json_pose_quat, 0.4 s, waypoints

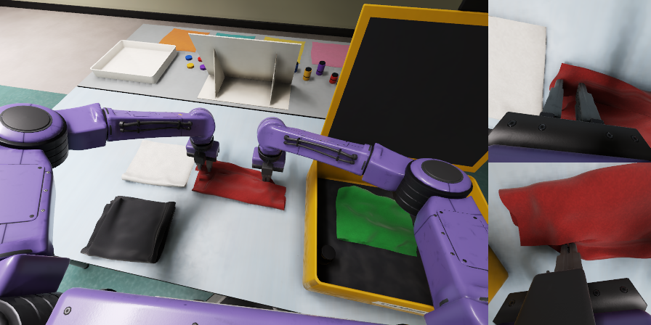R 515 -29 20, 0 -1 -100, 8 100 -1, 2. L 540 187 15, 1 9 -100, -9 -99 -9, 24. Base. Head 6 54. Camera 122 7 643, 58 6 -81, 10 -100 0
{"right": {"position": [0.515, -0.029, 0.020], "rotation": [0.000, -0.041, -0.999, 0.004], "gripper": 0.002}, "left": {"position": [0.540, 0.187, 0.015], "rotation": [0.044, -0.998, 0.044, -0.002], "gripper": 0.024}, "base": [0.000, 0.000, 0.000], "head": [0.100, 0.950]}

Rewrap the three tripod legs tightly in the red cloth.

{"right": {"rotation": [0.002, -0.041, -0.999, 0.000], "gripper": 0.004}, "left": {"position": [0.539, 0.181, 0.013], "rotation": [0.044, -0.998, 0.043, 0.002], "gripper": 0.015}, "base": [0.000, 0.000, -0.001]}
